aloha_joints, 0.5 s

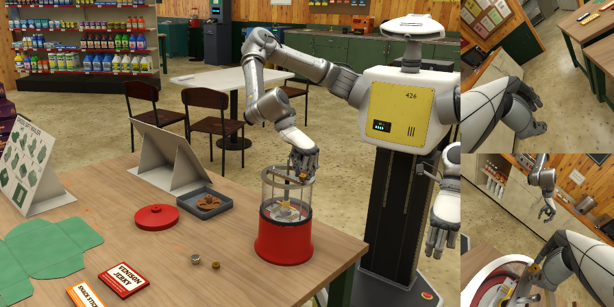R joints 110 60 -123 97 -20 37 105, 596 -108 294, 0 0 -100, 8 100 0, 10, tips 16 32 134, 17 68 134, 7 48 68, -11 47 60. L joints 82 76 -100 131 39 -64 101, 600 275 204, 0 0 -100, -99 -17 0, 30, tips 15 -27 134, 25 -73 135, 7 -74 135, -11 -44 71. Torso joints 681. Base. Camera 1568 411 794, -72 -59 -37, -64 77 0
[1.433, 1.333, -1.753, 2.284, 0.683, -1.119, 1.754, 0.29, 0.015, -0.027, 0.134, 0.025, -0.073, 0.135, 0.007, -0.074, 0.135, -0.011, -0.044, 0.071, 1.915, 1.049, -2.148, 1.690, -0.348, 0.652, 1.832, 0.09, 0.016, 0.032, 0.134, 0.017, 0.068, 0.134, 0.007, 0.048, 0.068, -0.011, 0.047, 0.060, 0.681, 0.000, 0.000, 0.000]

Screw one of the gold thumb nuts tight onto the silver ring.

[1.432, 1.332, -1.754, 2.282, 0.683, -1.117, 1.753, 0.29, 0.015, -0.027, 0.134, 0.026, -0.072, 0.135, 0.007, -0.074, 0.135, -0.011, -0.044, 0.071, 1.813, 0.931, -2.022, 1.441, -0.359, 1.112, 1.394, 0.12, 0.016, 0.031, 0.134, 0.016, 0.070, 0.134, 0.007, 0.049, 0.068, -0.011, 0.047, 0.060, 0.681, 0.000, 0.000, 0.000]
